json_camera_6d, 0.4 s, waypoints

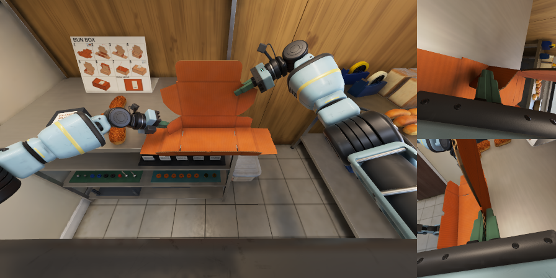R 113 -185 543, -81 39 43, 0 -74 67, 3. L -182 -62 640, 65 5 76, 69 -46 -56, 0. Base. Head 0 50. Camera 1314, 0 -64 -77
{"right": {"position": [0.113, -0.185, 0.543], "rotation": [-0.581, -0.547, -0.603, 0.000, -0.741, 0.671], "gripper": 0.003}, "left": {"position": [-0.182, -0.062, 0.640], "rotation": [-0.322, -0.885, 0.336, 0.691, -0.462, -0.556], "gripper": 0.000}, "base": [0.000, 0.000, 0.000], "head": [-0.001, 0.874]}

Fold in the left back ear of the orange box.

{"right": {"position": [0.114, -0.181, 0.550], "rotation": [-0.607, -0.533, -0.590, 0.006, -0.745, 0.667], "gripper": 0.000}, "left": {"position": [-0.150, -0.047, 0.623], "rotation": [-0.120, -0.956, 0.269, 0.958, -0.182, -0.222], "gripper": 0.000}, "base": [0.000, 0.000, 0.000], "head": [0.002, 0.873]}
